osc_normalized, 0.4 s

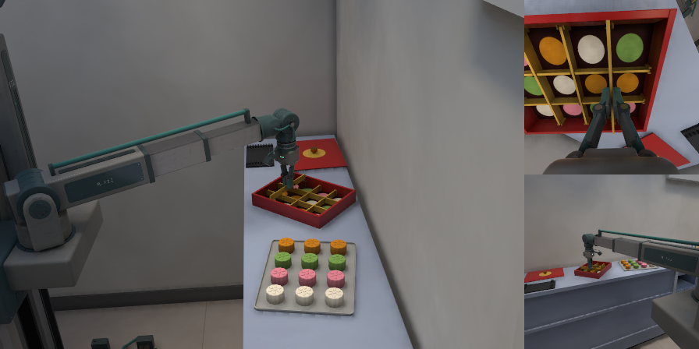R 756 330 56, 0 0 -100, -75 66 0, 3. Base. Camera 671 -1398 938, 0 90 -44, 100 -3 -6

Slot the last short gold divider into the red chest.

[0.000, 0.002, -0.058, 0.000, 0.000, 0.000, 1.00, 0.000, 0.000, 0.000]
